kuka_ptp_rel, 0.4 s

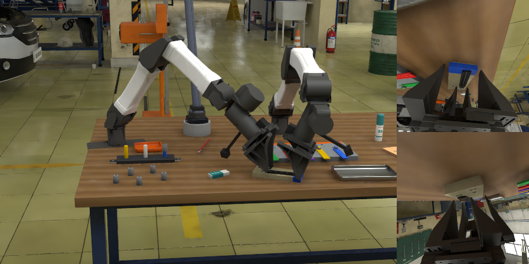R joints 42 37 88 7 85 -3, 472 87 31, 49 57 -66, -74 67 3, 34. L joints 12 51 54 81 68 -113, 514 176 22, -16 -34 -93, 83 -56 6, 75. Camera 1838 -480 574, -93 24 -29, 25 97 1

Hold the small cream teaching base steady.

R: PTP_REL {A1 -0.03, A2 -0.48, A3 -1.73, A4 2.83, A5 0.00, A6 0.00}
R: GRIP(34.4)
L: PTP_REL {A1 -0.24, A2 -2.47, A3 2.51, A4 -1.36, A5 0.06, A6 0.00}
